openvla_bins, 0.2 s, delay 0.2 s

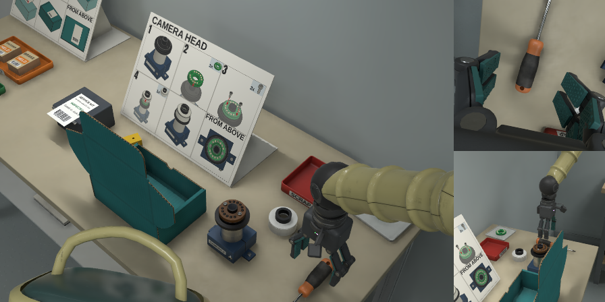R 190 227 1160, -1 71 70, -73 -48 48, 86. Camera 1832, 1 -72 -70

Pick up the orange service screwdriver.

126 136 134 128 129 127 117
